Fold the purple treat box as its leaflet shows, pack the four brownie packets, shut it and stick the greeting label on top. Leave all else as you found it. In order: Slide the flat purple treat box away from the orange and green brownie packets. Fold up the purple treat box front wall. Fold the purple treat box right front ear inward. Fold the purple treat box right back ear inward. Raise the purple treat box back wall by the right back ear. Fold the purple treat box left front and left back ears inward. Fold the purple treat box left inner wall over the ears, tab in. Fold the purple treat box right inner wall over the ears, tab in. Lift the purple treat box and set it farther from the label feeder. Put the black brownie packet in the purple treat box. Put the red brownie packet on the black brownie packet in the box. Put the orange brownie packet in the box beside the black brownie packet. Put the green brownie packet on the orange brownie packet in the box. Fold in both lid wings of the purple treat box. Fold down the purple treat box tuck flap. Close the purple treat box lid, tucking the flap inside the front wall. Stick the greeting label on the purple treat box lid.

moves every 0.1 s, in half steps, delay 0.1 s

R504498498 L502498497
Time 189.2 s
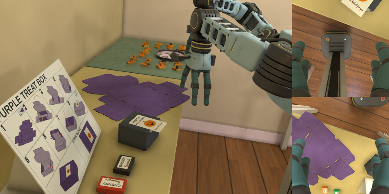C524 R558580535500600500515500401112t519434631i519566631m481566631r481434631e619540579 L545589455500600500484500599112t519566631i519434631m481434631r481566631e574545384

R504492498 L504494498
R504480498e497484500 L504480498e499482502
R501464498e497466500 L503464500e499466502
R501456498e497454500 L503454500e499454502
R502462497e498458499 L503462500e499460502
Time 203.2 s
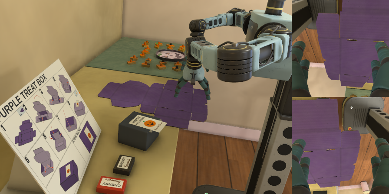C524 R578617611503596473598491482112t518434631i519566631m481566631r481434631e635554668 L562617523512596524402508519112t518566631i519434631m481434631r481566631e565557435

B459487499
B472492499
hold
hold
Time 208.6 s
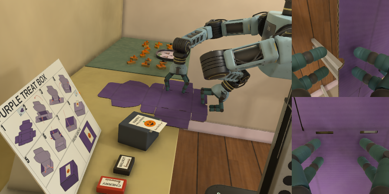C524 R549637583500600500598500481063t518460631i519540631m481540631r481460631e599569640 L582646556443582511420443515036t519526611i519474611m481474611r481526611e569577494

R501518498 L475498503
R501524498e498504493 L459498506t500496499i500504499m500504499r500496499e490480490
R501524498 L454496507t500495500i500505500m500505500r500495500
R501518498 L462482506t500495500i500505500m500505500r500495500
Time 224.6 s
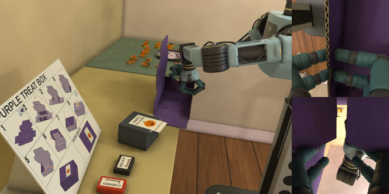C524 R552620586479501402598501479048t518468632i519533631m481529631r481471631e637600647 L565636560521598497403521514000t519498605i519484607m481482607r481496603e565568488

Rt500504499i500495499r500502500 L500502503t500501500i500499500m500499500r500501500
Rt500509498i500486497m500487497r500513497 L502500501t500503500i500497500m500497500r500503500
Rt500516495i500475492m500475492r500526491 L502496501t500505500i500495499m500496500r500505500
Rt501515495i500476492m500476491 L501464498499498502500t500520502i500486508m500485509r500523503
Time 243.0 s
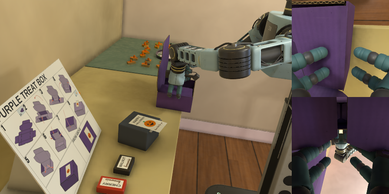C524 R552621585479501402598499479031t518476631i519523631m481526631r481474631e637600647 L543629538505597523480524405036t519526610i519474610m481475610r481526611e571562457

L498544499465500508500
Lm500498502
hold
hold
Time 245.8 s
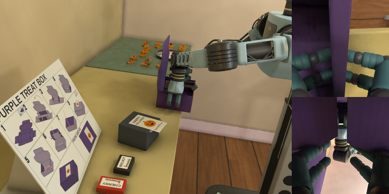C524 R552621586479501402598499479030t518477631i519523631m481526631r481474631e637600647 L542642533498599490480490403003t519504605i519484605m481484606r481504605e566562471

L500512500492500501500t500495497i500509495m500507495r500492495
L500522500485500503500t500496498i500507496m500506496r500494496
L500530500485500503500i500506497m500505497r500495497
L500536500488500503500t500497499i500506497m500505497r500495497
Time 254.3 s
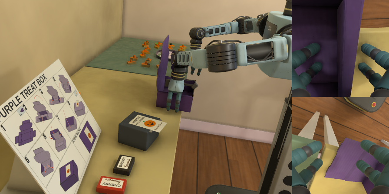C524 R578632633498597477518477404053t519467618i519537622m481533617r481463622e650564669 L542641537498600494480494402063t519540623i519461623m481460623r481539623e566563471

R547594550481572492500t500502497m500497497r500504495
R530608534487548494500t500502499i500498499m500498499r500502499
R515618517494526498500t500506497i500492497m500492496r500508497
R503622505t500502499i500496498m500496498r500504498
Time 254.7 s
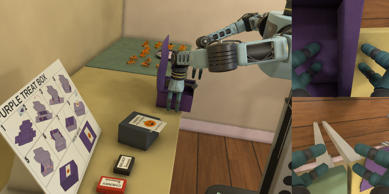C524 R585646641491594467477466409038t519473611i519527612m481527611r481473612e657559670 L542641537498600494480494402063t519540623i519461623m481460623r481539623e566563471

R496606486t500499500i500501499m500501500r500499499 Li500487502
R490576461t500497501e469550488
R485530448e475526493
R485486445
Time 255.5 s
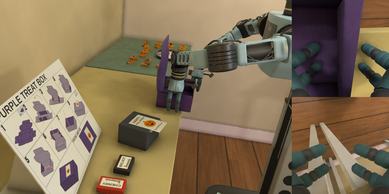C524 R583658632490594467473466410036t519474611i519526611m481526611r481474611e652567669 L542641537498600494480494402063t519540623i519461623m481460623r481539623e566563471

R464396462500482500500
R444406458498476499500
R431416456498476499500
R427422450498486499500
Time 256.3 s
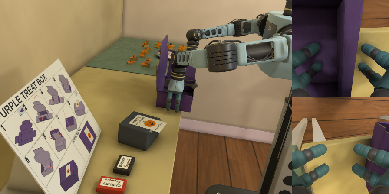C524 R568629619494594466484466407036t519474611i519526611m481526611r481474611e641569667 L542641537498600494480494402063t519540623i519461623m481460623r481539623e566563471

R448450418 Li500486501
R452462409
R460484405m500500499
R469510404
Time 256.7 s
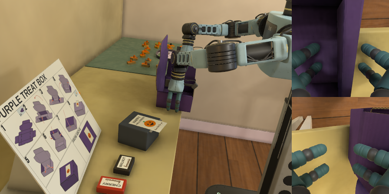C524 R559620607493594467481466408036t519474611i519526611m481527611r481474611e629572662 L542641537498600494480494402063t519540623i519460623m481460623r481539623e566563471

R477540413506502499500
R483566428517502498500
R490586449536500493500 Li500487502
R495600473557500489500m500501501 Lm500494501
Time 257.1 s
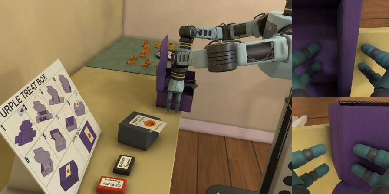C524 R554624592493595469480468407036t519474611i519525610m481525610r481474611e619577655 L542641536498600494480494402063t519540623i519460623m481460623r481539623e566563471

R497588490560500489500i500502502m500502502
R500558500
R501528506522500497500m500502502
Ri500501501
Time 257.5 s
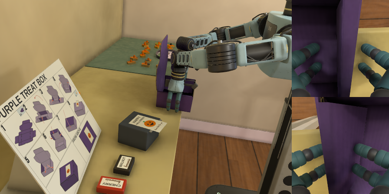C524 R554638589499600496479496402037t519474611i519526611m481526610r481474611e609580645 L542641536499600494480494402064t519540623i519460623m481459623r481539623e566563471

R501506506503500500500
Lm500495502
hold
Rt500503498r500504498 L503516502t500495494i500503494m500507493r500492492
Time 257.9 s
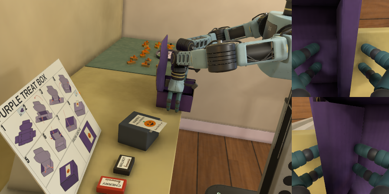C524 R554639590499600500479500402037t519474611i519527611m481527611r481474611e608580644 L542641536499600494480494402064t519540623i519460623m481459623r481539623e566563471

R502506507503500500500 L502504504t500487488i500512489m500514488r500487488
R503508510506500499500t500503499r500504499 L501488506t500488488i500513488m500514488r500488488
R504510511508500499500t500505500r500505500 L500468503t500490491i500512491m500511491r500491492
R506510512510500497500t500505500r500505500 L503460502497502500500t500499500i500501500m500501500r500499500
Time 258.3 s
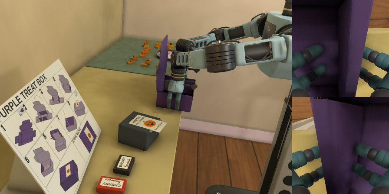C524 R554639590500600501479501402034t519476609i519527611m481527611r481477609e608581644 L542642537499600493480492402043t519528613i519469615m481470614r481529613e566563472

R506512512510500497500t500505500r500505500 L504472498497502500500t500496498i500507497m500507497r500493497
R504512514510500497500t500505500r500505500 L501488496494502501500t500497499i500503498m500503498r500497499
R504512514510500497500t500505500r500505500 L501500493493500502500t500498498i500502498m500501498r500499498
R504512514508500499500t500505500r500505500 L499506492492500501500t500499500i500501499m500501499r500500499
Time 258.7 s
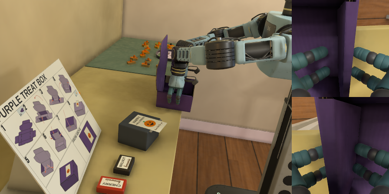C524 R554641592501600506479506402028t519482609i519527611m481527611r481483609e607581643 L542637537498600491479491403031t519523610i519476611m481477610r481523610e565561472

Rt500501500r500505500 L501508493493500502500i500501499
Ri500499500m500499500r500501500 L501508493493500502500
Rt500505497i500490496m500490496r500507495 L501512496493500502500
Rt500510492i500482490m500482490r500513488 L501516496
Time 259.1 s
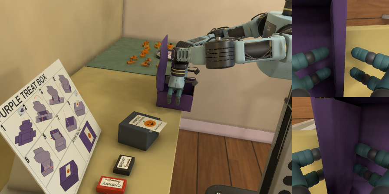C524 R554642594501600510479510403026t519485609i519527611m481527611r481486610e607580643 L542638536497599487479487403030t519523610i519477609m481477609r481523609e565561473

Rt500513490i500478486m500477486r500518484 L500520497
Rt500511491i500480488m500480488 L500518497
Rt500509493i500484491m500484491r500515488 L501514498
Rt500506497i500490493m500489492r500510494
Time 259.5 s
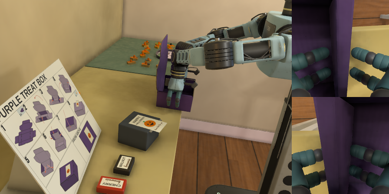C524 R554643594502600510479510403007t519493604i519515606m481516606r481494603e607581643 L542641535497599485479484403029t519523610i519477609m481477609r481523609e565562474

Rt500509497i500492495m500491494r500512495
hold
Rt500508496i500491494m500490493
Ri500490492m500489491r500511492
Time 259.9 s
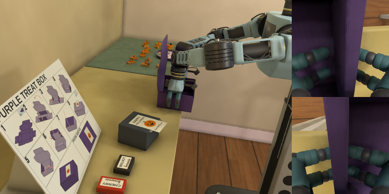C524 R555642594502600510479510403004t519495606i519515606m481516607r481496604e607581643 L542642535496599485479484403029t519523610i519477609m481477609r481523609e565563474

Ri500489492m500488491
hold
R503498500
hold
R502498501
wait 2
R503508500510500497500t500505495i500492494m500491493r500508494 L501504498t500494500i500505500m500505500r500495500
R503516500515500497500t500504496i500494496m500492495r500507496 L501510498
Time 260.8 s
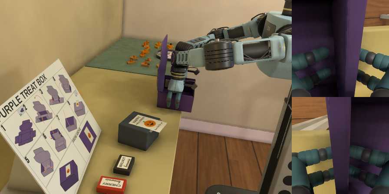C524 R554642594501600510479510403004t519496606i519515606m481516607r481497605e607581643 L542642535496599485479484403029t519523610i519477609m481477609r481523609e565563474

R503524500517500495500t500504497i500495497m500494496r500506497 Lt500494499i500505500m500505500r500495500
R501528498512500497500t500503498i500496498m500495497r500505498 Lt500494499i500505500m500505500r500495500
R501530498t500502499i500495497m500495496r500505497 Lt500495500i500505500m500505500r500495500
Ri500496498m500495497r500504498 Lt500495500i500505500m500505500r500495500
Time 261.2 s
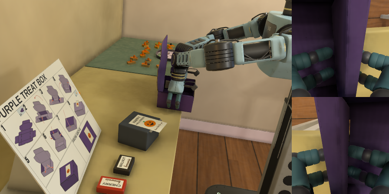C524 R555643595503599516479517404004t519496605i519516605m481517606r481497604e605581640 L542643535496599485479484403017t519515609i519483609m481483609r481517609e565563474

Rt500502500i500497499m500496499r500504499 Lt500495500i500505500m500505500r500495500
Rm500497500 Lt500495500i500499500m500505500r500495500
Ri500498501r500504500 Lt500501500i500499500m500499500r500495500
Lt500499499i500501499m500501499r500499500
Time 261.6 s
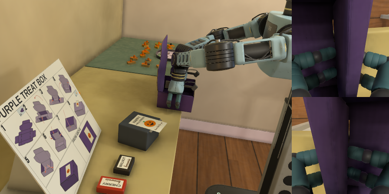C524 R554644594503598517479517404004t519495605i519515603m481516603r481496603e605581640 L542643535496599485479484403007t519510609i519487609m481488610r481512609e565563475

Lt500497497i500506497m500505496r500497497
R503522500505500497500 Lt500494496i500509495m500509494r500494495
R503524500508500496500e490500487 Lt500494495i500510493m500511492r500491493
R502526501511500496500 Lt500494496i500509494m500510494r500492494
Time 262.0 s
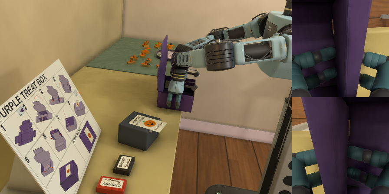C524 R554644594503598517479518404004t519495605i519515603m481516603r481495603e605581640 L542643535496599485479485403005t519509608i519488609m481488609r481510608e565564475

R502528501511500496500 Lm500509494
R503528500510500497500
L500500500
R503524500505500497500
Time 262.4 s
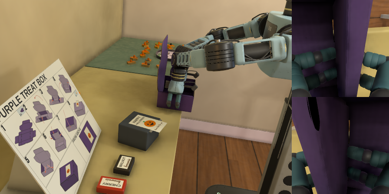C524 R554645595503598521479522405004t519495605i519515603m481516603r481495604e604580638 L542643535496599485479485403004t519509608i519488608m481489608r481510608e565564475

hold
hold
hold
hold
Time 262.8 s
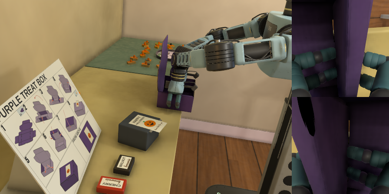C524 R554645595504597523480523405004t519494606i519515603m481515603r481495604e603580638 L542643535496599485479485403004t519509608i519488608m481489608r481510608e565564475

R503494502 L500482503
R504468511 L501466508
R507460533501504498500 L500460533500502500500
R513462558503506500500 L500468558500506500500
R516474579502508501500r500505496 L501476580500508500500
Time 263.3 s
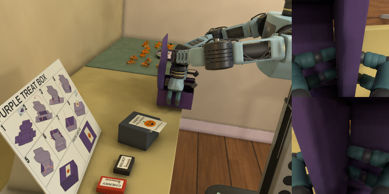C524 R554642596505597523480523405005t519494607i519516605m481516605r481495606e603579639 L542640536497599485479485403004t519509608i519488608m481489609r481510608e565562475

R517484588500508500500 L499484591500508500500e495494587
R515488591500510500500 L498488593500508500500e498496596
R515490591501510498500 L495490593499508502500e506500596
R513490590501510498500i500497499 L495492593499508502500
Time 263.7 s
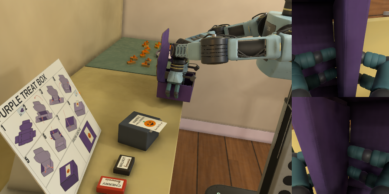C524 R557639609505597523475523406005t519494607i519516605m481516605r481495607e610576648 L541636550496599485475484405004t519509608i519488608m481489609r481510608e564561487

R514490585501508498500 L497492587502508501500
R513494561 L500494564502506501500
R508496535
hold
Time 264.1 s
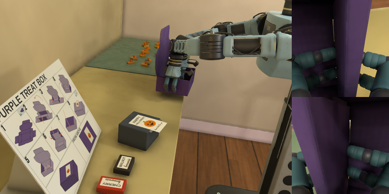C524 R559637623507597522471523407005t519494607i519516605m481517605r481495606e616573655 L541635564496599485471484406004t519508608i519488608m481489609r481510608e566562502

hold
hold
hold
B503503497
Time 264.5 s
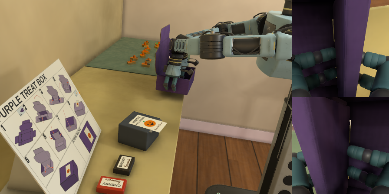C524 R559637624507597523471524407005t519494607i519516605m481517605r481495607e617573655 L541635566496599485470484406004t519508608i519488608m481489609r481510608e566562503

B512510490
Rm500496498 B524521479
Rt500502498 B536530470
L491504493 B542535464
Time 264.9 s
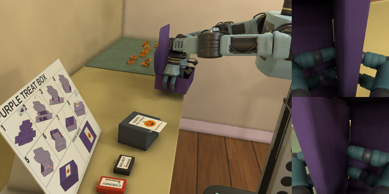C524 R557637625507597522468523408005t519494607i519516605m481517605r481495606e615573653 L538635567494599485467484407004t519508608i519488608m481489609r481510608e560562503

B543535464
B538531468
B529524475
B516513486
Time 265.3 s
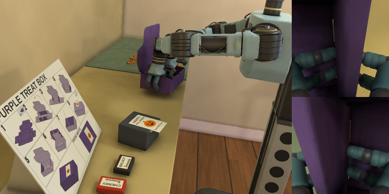C524 R544638623511597522459524412005t519494607i519516605m481516605r481495607e607573647 L519636568494599486458485410004t519508608i519488608m481489609r481510608e538562503

hold
hold
hold
hold
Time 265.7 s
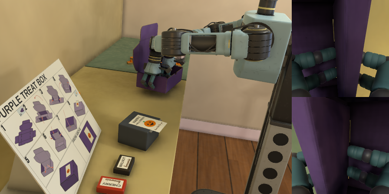C524 R543637624511597521457524413005t519494607i519516605m481516605r481495607e606573646 L516635569493599486456484411004t519508608i519488608m481489609r481510608e532562503

hold
hold
hold
hold
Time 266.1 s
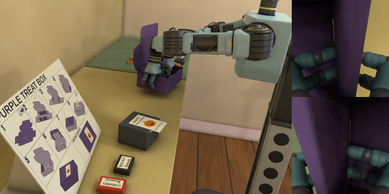C524 R543638624511597521457524413005t519494607i519516605m481516605r481495607e605573646 L516635569493599486456484412004t519508608i519488608m481489609r481510608e533562503

R504498498
hold
hold
R502522494 L504522495
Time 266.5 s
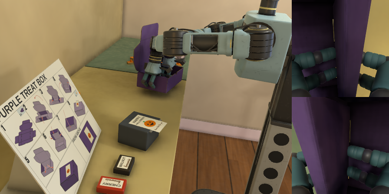C524 R543637624511597521457524413005t519494607i519516605m481516605r481495607e605573646 L516635569493599486456484412004t519508608i519488608m481489609r481510608e533562503

R503542492 L506544492
R503550492 L506552492r500493495
R502540494 L504542495
L502524497
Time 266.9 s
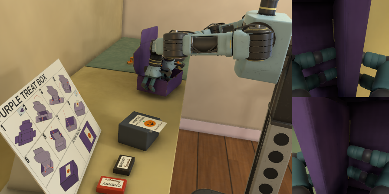C524 R543642623511597521457524413005t519494607i519516605m481516605r481495607e605575645 L517640569493599486456484412004t519508608i519488608m481489608r481510608e533565504

hold
R502506497t500502499
hold
hold
R502504497t500501499i500499500m500499500r500503498 Lt500497498i500504497m500504497r500496498
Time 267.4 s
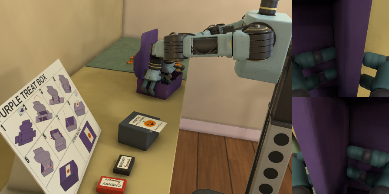C524 R543645623510597521457524413005t519494607i519515604m481516604r481495606e605576645 L517643568493599486456485411005t519509608i519488608m481489608r481510608e534566504

R502502497t500500499i500500501m500500501r500500501 L501498498t500500501i500499500m500499500r500499500
Rt500498500i500502500m500502500r500498500 L501496498t500502500i500498500m500498500r500502500
R501500498t500496500i500504500m500504500r500496500 Lt500504500i500496500m500496500r500504500
Rt500488501i500509505m500508506r500485501 L501496498t500511500i500490500m500490500r500511500
R501490498t500484501i500511506m500510507r500483501 L501490498t500514500i500489501m500489500r500513500
R502458497496500502500t500489501i500508505r500488502 L502460497t500509500i500493500m500493500r500509500
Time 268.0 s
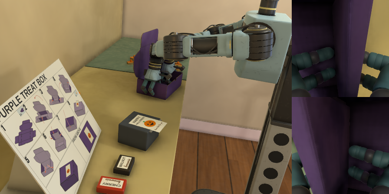C524 R543645623511597521457524413018t519486608i519520606m481520606r481486607e605576645 L517643568493599486456484411019t519517609i519481609m481482609r481517609e534566504

R502424497492500504500t500495501i500507505m500509506 L500428497i500498500r500504500
R501392498491500505500i500503502m500505503 L498402496
R508380503489500504500i500499500m500500499r500499501 L500390490
R525380523492500504500i500496498m500496497 L497390465
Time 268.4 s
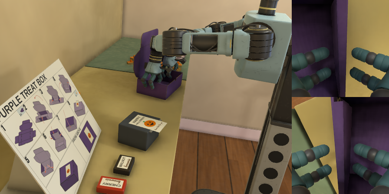C524 R543634623508598518457519412033t519477609i519527611m481528612r481478608e607573647 L517632568493599486456484411030t519523609i519477609m481478609r481523609e532562502

R543390539493500502500m500495497 L493398441
R540420537 L493428444
R525454523 L497460462
R511482509m500499500
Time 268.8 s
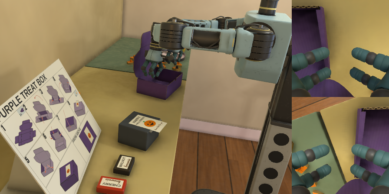C524 R548618628506599514456515411029t519477609i519523609m481523609r481477609e614566652 L516617561493599487456485411030t519523609i519477609m481478609r481523609e528554494

L499496494
hold
hold
hold
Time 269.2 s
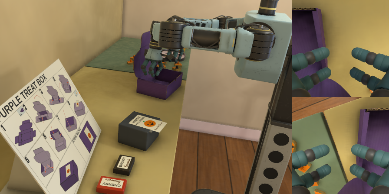C524 R549617629507599514456515411029t519477609i519523609m481523609r481477609e615565652 L515617561493599486456484411030t519523609i519477609m481478609r481523609e528553492

hold
R501498496 L501498496
R501498496
hold
hold
